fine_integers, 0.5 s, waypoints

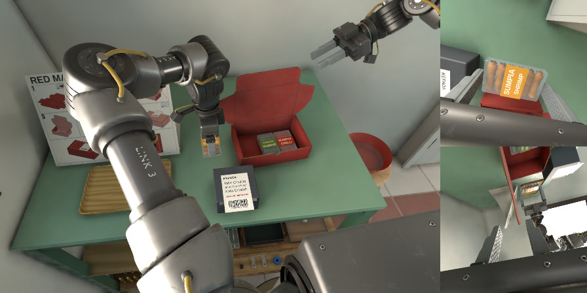R 658 -121 268, -2 89 -45, -100 -1 4, 40. L 562 224 107, 0 0 -100, 100 -5 0, 95. Base. Camera 58 261 706, 62 -8 -78, -18 -98 -4
65797,-12078,26829,-15449,15677,9879,4025,56247,22429,10694,-22752,-21618,-32,9531,0,0,0

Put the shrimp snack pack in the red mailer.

65820,-12072,26801,-15447,15675,9881,4025,57340,8698,9566,-22204,-22211,-66,9268,2,0,-1
